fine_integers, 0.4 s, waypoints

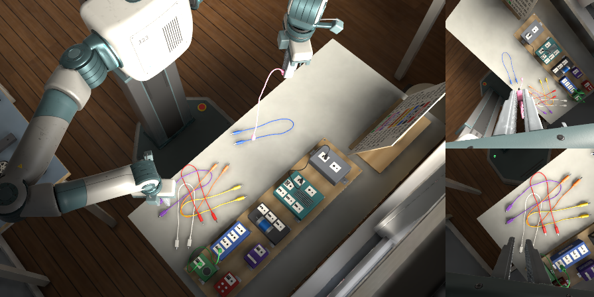R 443 -323 209, 0 0 -100, 71 71 0, 22. L 518 150 544, -6 -8 -99, 81 -59 0, 12. Base. Camera 937 -375 1589, -33 21 -92, 68 73 -7
44267,-32277,20937,12024,29001,-52,2175,51809,15012,54405,27628,13978,-1443,1174,0,0,0

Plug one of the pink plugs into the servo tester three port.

44273,-32253,20961,12021,28994,-58,2175,48289,8996,44750,25821,15930,-2483,0,-1,12,-2
